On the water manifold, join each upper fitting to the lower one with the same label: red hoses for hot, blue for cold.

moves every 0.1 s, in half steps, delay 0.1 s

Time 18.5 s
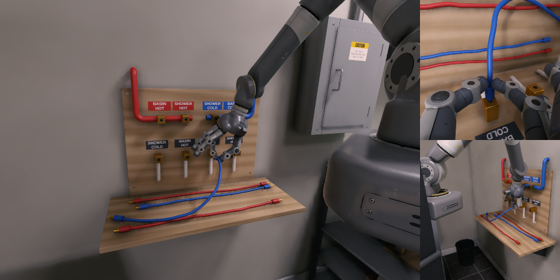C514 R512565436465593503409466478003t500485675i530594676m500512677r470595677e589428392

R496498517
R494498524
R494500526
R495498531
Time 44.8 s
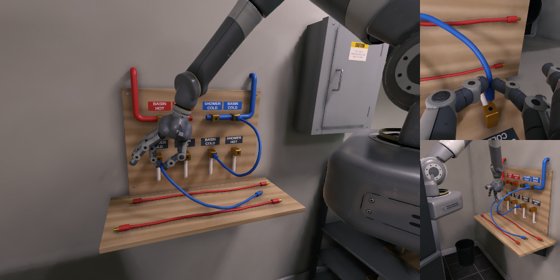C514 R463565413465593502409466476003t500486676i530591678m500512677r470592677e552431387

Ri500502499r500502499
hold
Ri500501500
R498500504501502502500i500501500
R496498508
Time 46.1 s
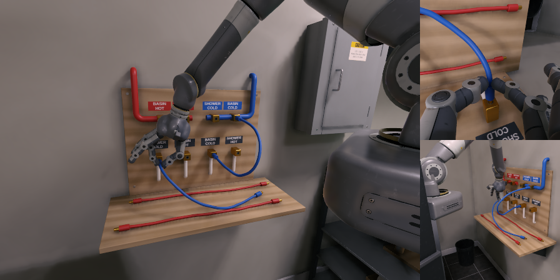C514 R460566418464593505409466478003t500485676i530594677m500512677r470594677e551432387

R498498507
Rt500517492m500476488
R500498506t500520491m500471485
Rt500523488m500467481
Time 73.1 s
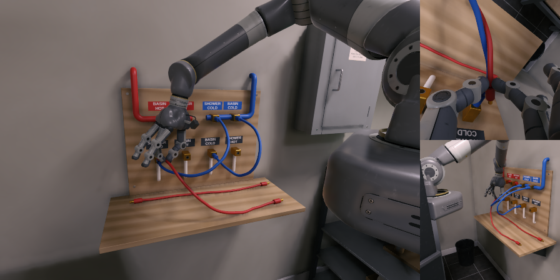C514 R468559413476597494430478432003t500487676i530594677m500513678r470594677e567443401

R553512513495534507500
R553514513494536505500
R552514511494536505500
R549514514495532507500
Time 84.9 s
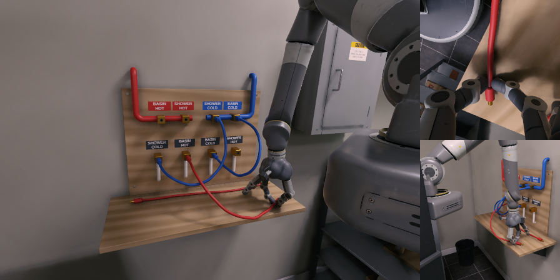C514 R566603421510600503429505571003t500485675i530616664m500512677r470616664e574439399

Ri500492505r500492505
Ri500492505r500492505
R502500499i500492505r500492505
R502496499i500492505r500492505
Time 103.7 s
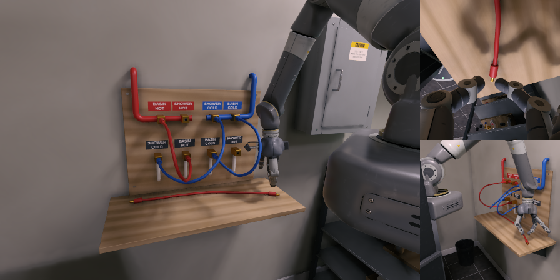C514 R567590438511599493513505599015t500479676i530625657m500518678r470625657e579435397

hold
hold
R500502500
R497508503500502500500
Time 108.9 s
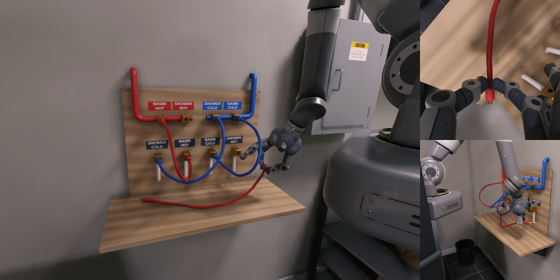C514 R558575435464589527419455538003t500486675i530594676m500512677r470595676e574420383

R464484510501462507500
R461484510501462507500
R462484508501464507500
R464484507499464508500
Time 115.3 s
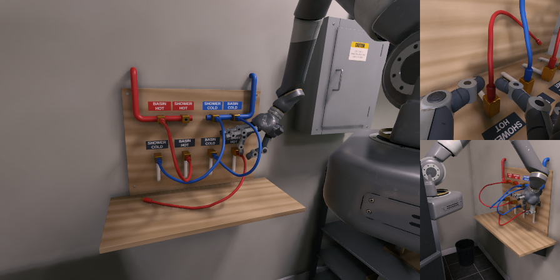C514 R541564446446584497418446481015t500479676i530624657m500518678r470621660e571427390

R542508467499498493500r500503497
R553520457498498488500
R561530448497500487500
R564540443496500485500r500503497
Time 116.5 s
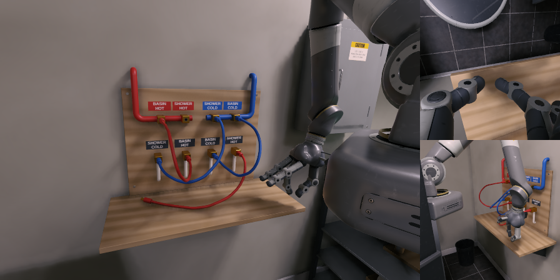C514 R580588410474596491405472483015t500479676i530624657m500518678r470618663e573429392

R493528446502500487500r500505496e500502503
R463520447505500493500r500503497e502494496
R443512451507500496500r500501499
R438504461506502498500
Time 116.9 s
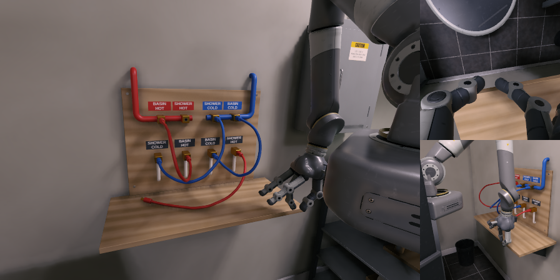C514 R577594398481598493404480482015t500479676i530624657m500518678r470624658e574430393

R439500468504502499500
R440500472506500500500
R440500472506500500500e430500486
R438500474506500500500e408502478
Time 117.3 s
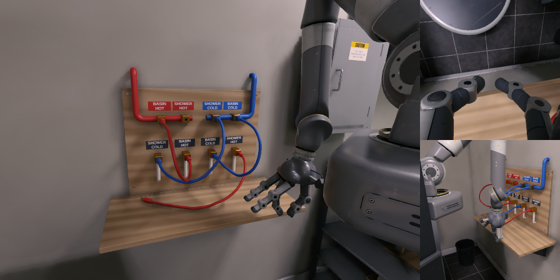C514 R564595391482598497403482482015t500479676i530624657m500518678r470625657e572428390

R437500472506500500500e411502473
R434500472507502502500
R423500465508502501500
R411500463508502501500
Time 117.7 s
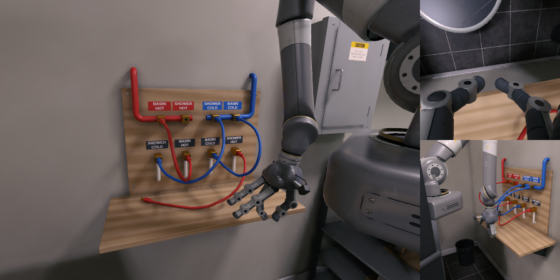C514 R549595385482598502403482482015t500479676i530624657m500518678r470625657e552428385

R403500459508502501500
R404500458510500499500
R407498456511500501500
R407498456511502501500
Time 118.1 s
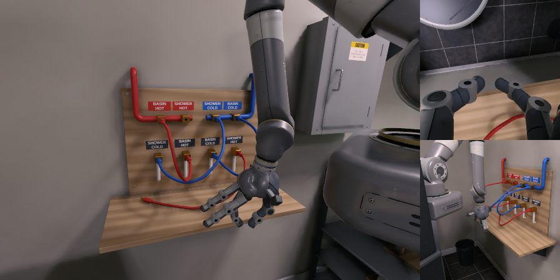C514 R528595376482598509403484482015t500479676i530624657m500518678r470625657e531429370

R404500455510502499500
R401500455508502501500
R400500456510500502500
R400500456511500501500
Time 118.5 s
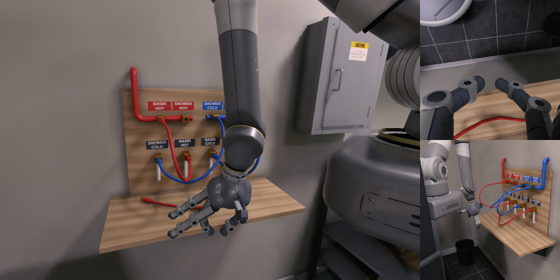C514 R507595367482597516403485482015t500479676i530624657m500518678r470625657e516429348

R400500456510502499500
R401500455510502499500
R403500459510500502500
R406498467510500502500
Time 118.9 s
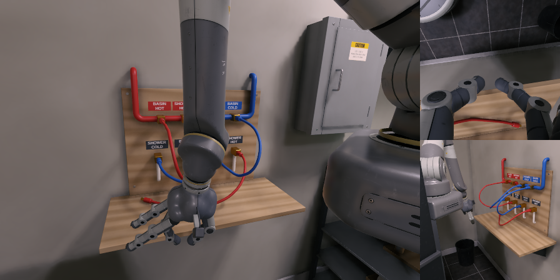C514 R485595357483596523402487482015t500479676i530624657m500518678r470625657e508432324

R416498488511502501500
R427496510511504501500
R438496535511504501500
R451494550510504502500
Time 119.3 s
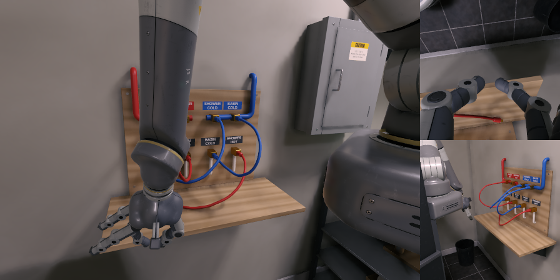C514 R467594357483594531402488484015t500480676i530624657m500518678r470625657e505438306

R473496536507502502500
R493498514
hold
hold
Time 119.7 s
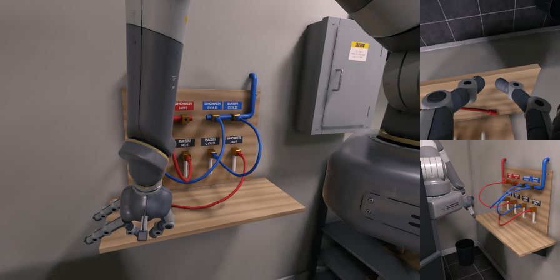C514 R462593363483592535402488485015t500480676i530624657m500518678r470625657e502442304

R487498543504502502500
R473494586510506502500
R469492605511506501500
R469490602513506502500
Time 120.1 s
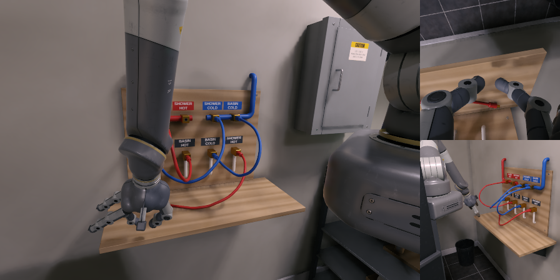C514 R458593375483590540402488487015t500480676i530624657m500518678r470625657e500444306

R472490603513506502500
R471492601511506504500
R470492604511506504500
R472492603513506502500
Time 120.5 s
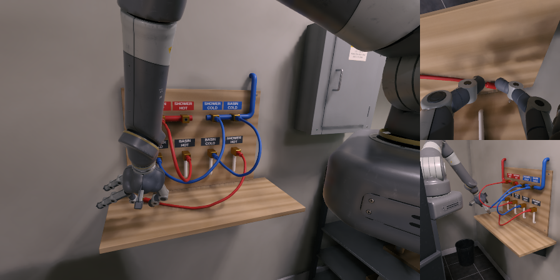C514 R452591398484586548401487490015t500480676i530624657m500518678r470625657e496451314

R472490594513506502500
R475492584510504502500
R478494573508504504500
R484496558507504502500
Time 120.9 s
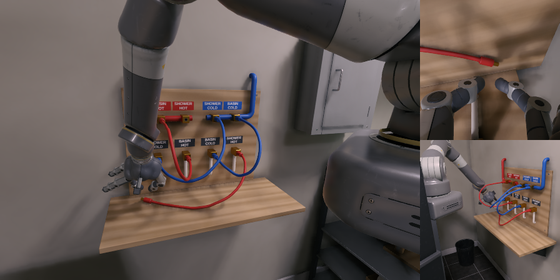C514 R446589418486582555401487494015t500480676i530624657m500518678r470625657e493459322

R489496536506502500500
R493496522504500502500
R496498511
hold
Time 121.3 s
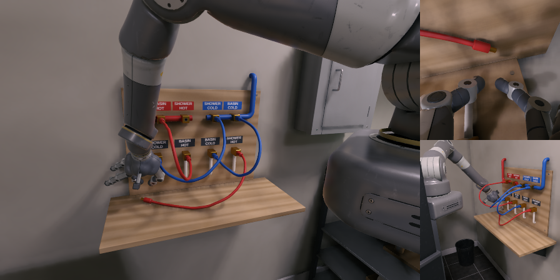C514 R443588426486580558401486495015t500480676i530624657m500518678r470625657e491464325

hold
hold
R503510500
R504522499
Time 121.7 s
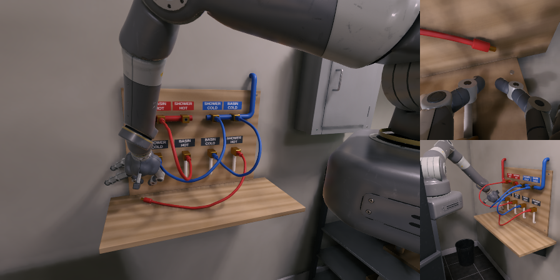C514 R443588426485580558401486494015t500480676i530624657m500518678r470625657e491464325

R505538496
R503548495
R505550496
R503544497
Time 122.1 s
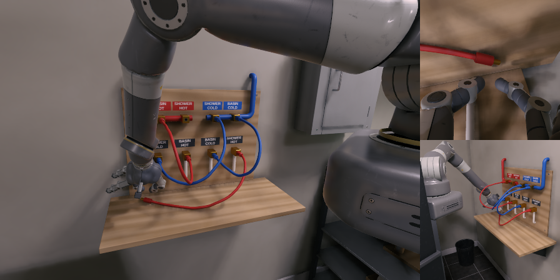C514 R444597425486580558401486494015t500480676i530624657m500518678r470625657e490470326

R499530490
R494514481
R487504466
R484504453
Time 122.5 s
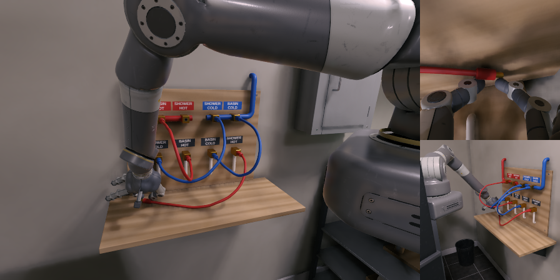C514 R444602422485580558401486494015t500480676i530624657m500518678r470625657e488475324

R482504445
R482504442
R485504442
R488504439
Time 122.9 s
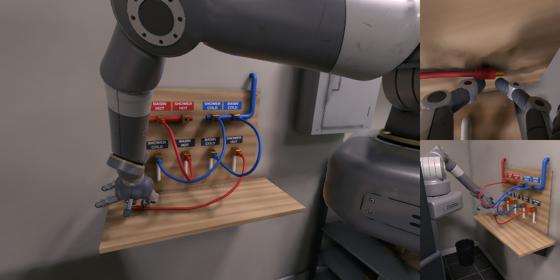C514 R440602411485580558401486494014t500480676i530624657m500518678r470625657e488476315

R494504440t500499500
R498504439
R498504442
R497502444t500498501
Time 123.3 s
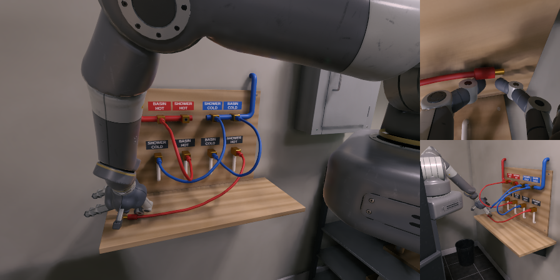C514 R439602398485580558401486494014t500481675i530624657m500518678r470625657e489476304

R498502457
R501502473t500498501
R501504489t500498501
hold
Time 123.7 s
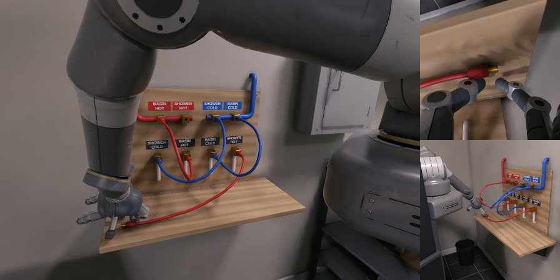C514 R438602391485580558401486494014t500480676i530624657m500518678r470625657e491477296

R500504497
hold
hold
R500496500
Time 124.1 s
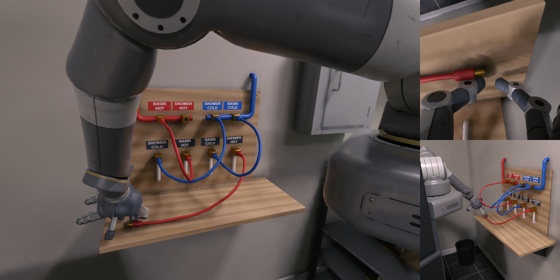C514 R438602390485580558401486494014t500480676i530624657m500518678r470625657e491477295

R501488502t500497501
R502478506497496500500t500499501
R502468506496490498500t500501500
R505464506495484497500
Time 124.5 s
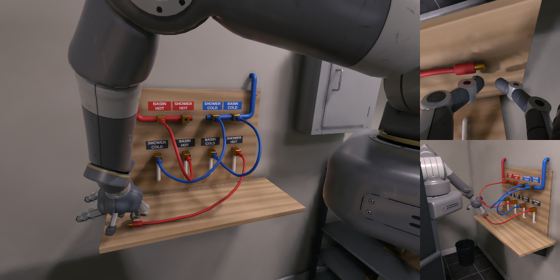C514 R438599391484581557401486492016t500478677i530624657m500518678r470625657e491473297

R506464508493480495500
R510472505492474494500
R510480505491468492500
R508486501489466491500
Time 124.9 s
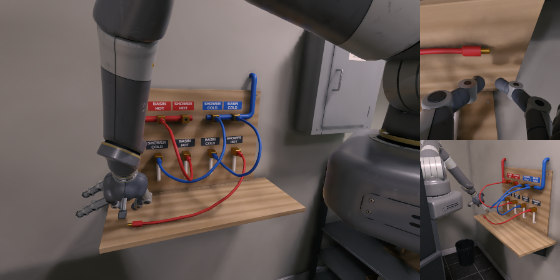C514 R440592392478584550404490475015t500479676i530624657m500518678r470625657e493459307

R507492499489466491500
R507496499491466489500
R508496501491464489500
R507496499489464491500
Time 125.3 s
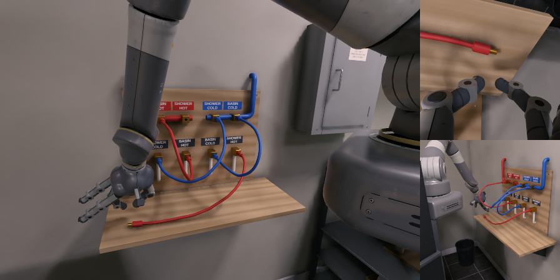C514 R441591391473589538413495451015t500479676i530624657m500518678r470625657e498448325

R508496501489466491500
R510496499491466489500
R509496498491466489500
R507498499491466489500
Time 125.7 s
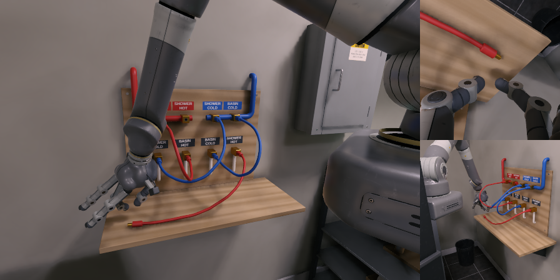C514 R443590391472593525429497430015t500479676i530624657m500518678r470625657e505442344

R507498499492466491500
R509498498494466490500
R509498498495466488500
R510500497497466487500e519508541
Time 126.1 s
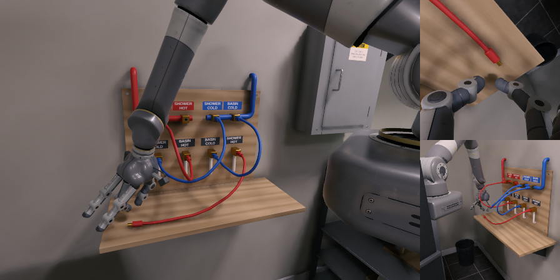C514 R445589390475596513450499414015t500479676i530624657m500518678r470625657e513441360

R510502497500466487500e513508528
R509500495501466486500
R512500498501466486500
R510500497500466487500
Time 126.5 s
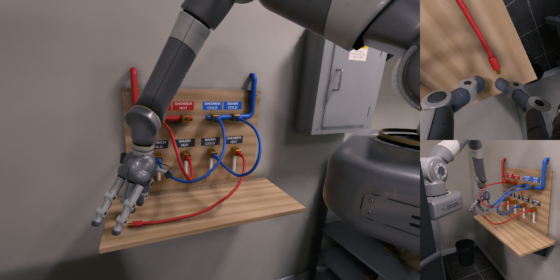C514 R447589389482598508475503403015t500479676i530624657m500518678r470625657e516442367

R512502495501466486500
R510500497502466487500
R507500496501468489500
R507500496501472489500
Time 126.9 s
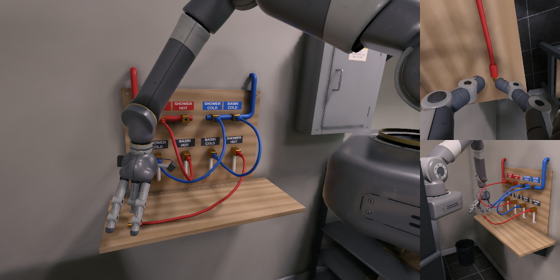C514 R449589388490599505501505400015t500479676i530624657m500518678r470625657e518444371

R509500498501478492500
R503500497500484494500
R502500499500492497500
R502500499500496497500
